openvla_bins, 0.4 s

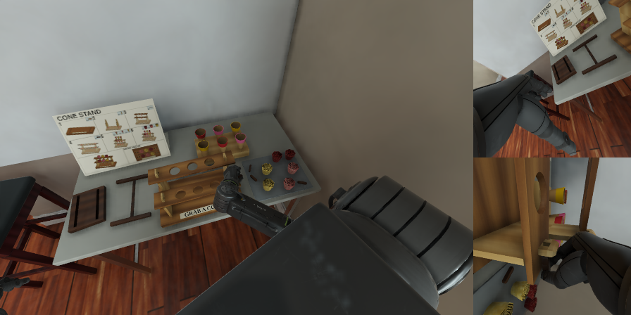R 13 77 757, 61 7 79, -51 -73 46, 0, tips 14 30 104, 15 47 106, 5 38 53, -8 36 47, -19 35 43. L -472 322 398, 0 62 78, 57 64 -51, 81, tips 13 10 103, 18 -89 104, 3 -89 105, -11 -90 102, -24 -88 86. Base. Head -34 52. Camera 775, 0 -62 -78

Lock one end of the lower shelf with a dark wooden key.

122 129 126 128 131 140 0 128 128 128 128 128 128 128 128 128 128 128 128 128 128 128 128 128 128 128 128 128 255 128 128 128 128 128 128 128 128 128 128 128 128 128 128 128 128 128 128 128 128
